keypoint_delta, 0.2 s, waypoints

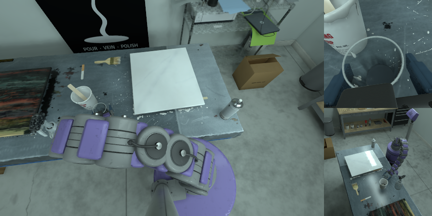R -365 750 349, -36 53 77, 91 1 42, 94. Base. Camera 803, 0 90 44, 100 0 0

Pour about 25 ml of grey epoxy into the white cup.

R501500501498502496496501499 B500500500
